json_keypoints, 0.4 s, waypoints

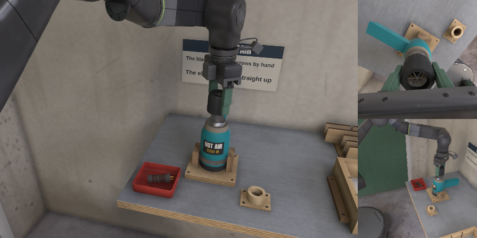R 549 -510 213, 0 0 -100, -97 -24 0, 57. Camera -99 -324 539, 87 -11 -49, -12 -99 1
{"arm": {"points": [549.0, -509.4, 332.7, 586.3, -500.5, 212.6, 511.5, -519.2, 212.8]}}

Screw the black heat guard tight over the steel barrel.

{"arm": {"points": [548.6, -510.2, 302.7, 581.0, -501.8, 182.8, 516.8, -517.8, 182.6]}}
